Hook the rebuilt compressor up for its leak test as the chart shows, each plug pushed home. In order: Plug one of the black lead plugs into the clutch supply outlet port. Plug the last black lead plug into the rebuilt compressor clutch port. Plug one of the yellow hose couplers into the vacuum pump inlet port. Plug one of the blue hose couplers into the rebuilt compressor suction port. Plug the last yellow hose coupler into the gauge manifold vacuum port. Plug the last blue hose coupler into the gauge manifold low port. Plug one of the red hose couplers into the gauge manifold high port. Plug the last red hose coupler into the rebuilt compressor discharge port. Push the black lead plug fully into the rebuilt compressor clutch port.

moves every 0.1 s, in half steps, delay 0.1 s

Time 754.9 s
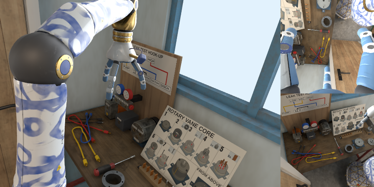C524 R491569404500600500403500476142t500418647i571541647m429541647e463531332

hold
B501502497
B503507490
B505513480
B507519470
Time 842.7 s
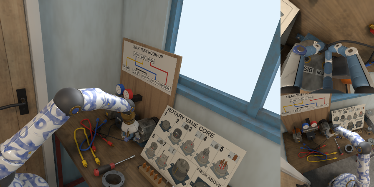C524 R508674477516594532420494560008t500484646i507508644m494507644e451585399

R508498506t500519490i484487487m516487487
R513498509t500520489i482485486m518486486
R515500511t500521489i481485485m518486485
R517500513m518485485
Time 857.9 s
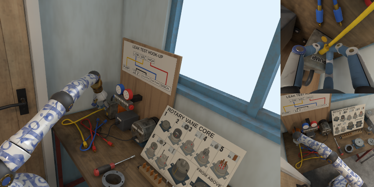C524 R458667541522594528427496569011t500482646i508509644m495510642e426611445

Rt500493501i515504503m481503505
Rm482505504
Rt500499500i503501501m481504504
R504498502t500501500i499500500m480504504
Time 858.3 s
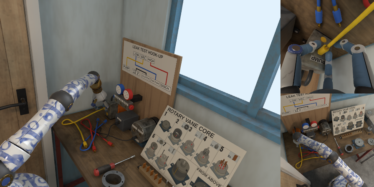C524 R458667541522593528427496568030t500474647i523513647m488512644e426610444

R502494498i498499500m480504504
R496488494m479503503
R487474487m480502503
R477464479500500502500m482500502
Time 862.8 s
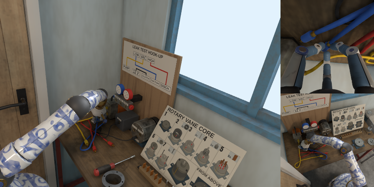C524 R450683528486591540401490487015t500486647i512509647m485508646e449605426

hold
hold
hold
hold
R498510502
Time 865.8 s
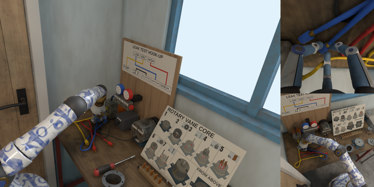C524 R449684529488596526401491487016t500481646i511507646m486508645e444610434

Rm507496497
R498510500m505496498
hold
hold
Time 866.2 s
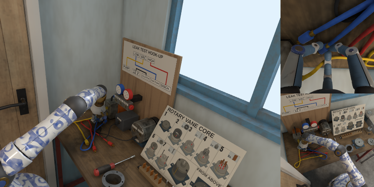C524 R449684529488596526401491487013t500481646i509508644m490508643e444610434

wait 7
R498512500t500512495i490491493m507493495
Rt500522489i479485484m519487487
Rt500531480i469479470m529481474
Rt500532480i470479470m528481474
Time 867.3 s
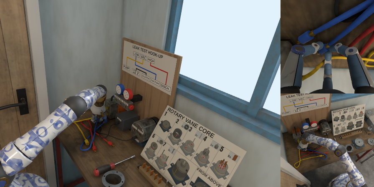C524 R449684529488596526401491487012t500481646i508508644m491508643e444610434

R498504498
R498494496
R503482486498502500500t500531480
R508472473498506500500
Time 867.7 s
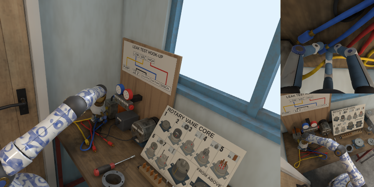C524 R449684529488596525401491487008t500482646i505507643m495509642e444609434

R516464457498510500500
R525456444500514500500
R534446438500520498500
R542438437498524498500t500526485i476481478m520483482
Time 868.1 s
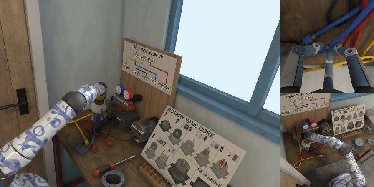C524 R452676520490596526401491494008t500483645i505508643m495509642e445600425

R548444433498528500500t500522488i480484483m516485486
R556456425498532500500t500524487i478483481m518484485
R559472418498534500500t500523488i480484483m516485487
R559484416498534500500m516485486
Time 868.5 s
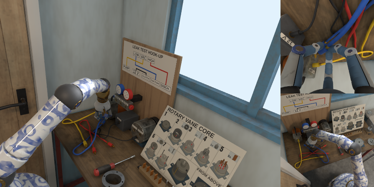C524 R463665505497596528401493515009t500482646i505508643m495509642e445587412

R561492414498536498500
R561496414498534498500t500525486i478483480m518484484
R561500418498532500500t500524486i478483481m517484485
R564502422498530500500t500523487i479483482m517485486
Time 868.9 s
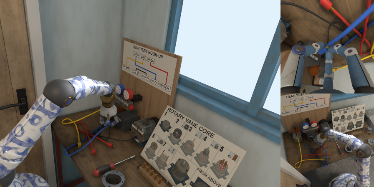C524 R476663487505596527409494540009t500482646i505508643m495509642e442578399

R568506434498524498500
R567512452498520500500
R561516480498514500500
R552518503498510500500
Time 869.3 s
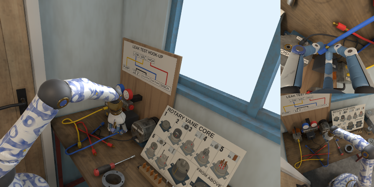C524 R490664473510596525418494557009t500482646i505508644m495509642e443576393

R537516516
R525512517
R513506509500500498500
hold
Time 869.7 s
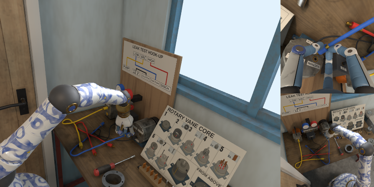C524 R499667475511596524421494561009t500482646i505508644m495509642e448582396

hold
hold
hold
hold
hold
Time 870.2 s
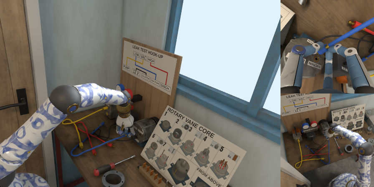C524 R500668475512596524421495561009t500482646i505508644m495509642e449582397

R500496504
R500494508
R499496512
R499496512502500498500
R501494510
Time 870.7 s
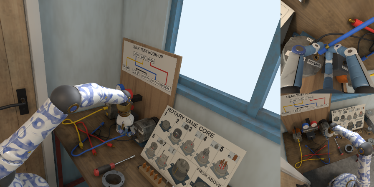C524 R500667476512596524421495561009t500482646i505508644m495509642e449582398

R501494510
R503498510500502500500
R506498508
R508498508
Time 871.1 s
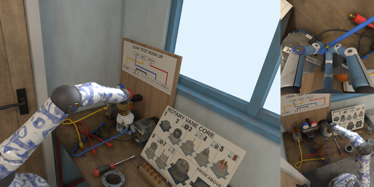C524 R500666479513596524421495561009t500482646i505508644m495509642e449583399

R508500508
R508500508
R506500506
hold
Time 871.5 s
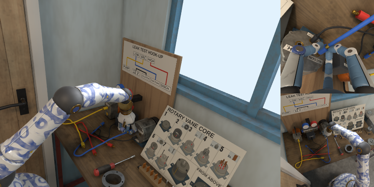C524 R502666480513596524421495562009t500482646i505508644m495509642e450585400

Rt500527485i476481478m520483482
R502498500t500529482i473480474m523481478
Rt500532479i470478469m526480474
R502500502502500498500
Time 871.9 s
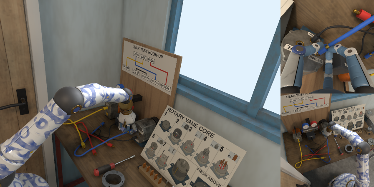C524 R502666481513596524422495562009t500482646i505508644m495509642e450585401

R502500502506500492500i471478470
R502500502509500489500
R502500502511500487500
R506500506e497494488
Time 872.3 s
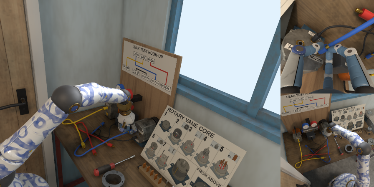C524 R502666481517595527421496562008t500483646i505508643m495509642e448583399

R513496509502498498500
R517498513
R517496515500500500500
R519498515
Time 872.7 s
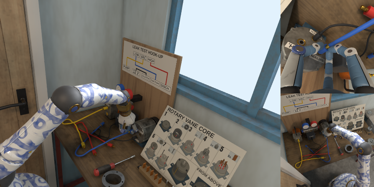C524 R504667482520593530421497561009t500483646i505508644m495509642e449583399

hold
R506498506t500531480m523479475
R502498502
R498498498
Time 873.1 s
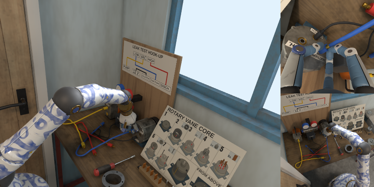C524 R505666482519594529421497562008t500483645i505508644m497509642e450584400

R496498496
R496498496
hold
hold
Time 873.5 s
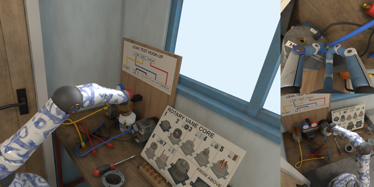C524 R504666482520593530421497562008t500483646i504508643m496509642e449583399

R500498500
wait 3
R498498498t500530481i472480472m523480476
R496498496t500521489i483486485m513486488
Rt500504497i503498498m496499500
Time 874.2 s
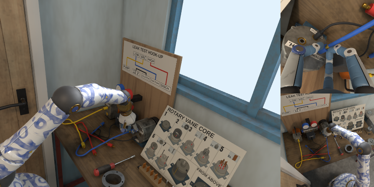C524 R504666482520593530421497562008t500483646i504508643m496509642e449583399

R496498496t500494501i516505503m485505505
Rt500493501i518506504m485505505
Rt500494501i518506504m488503504
Rt500497500i510502502m494500501
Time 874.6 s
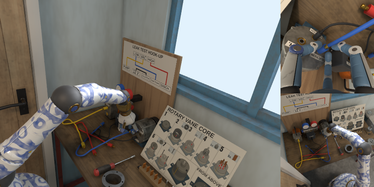C524 R504666482520593530421497561028t500476647i518512646m483513646e449583399

Rt500500499i502499500
R498498498t500501500i498498500
R494492494
R485482489
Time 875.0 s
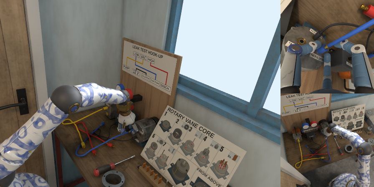C524 R503666482520593530421497561033t500475646i522512647m479512647e449583398

R477470481
R468464474500506502500
R456470470498522502500
R444482473498538502500
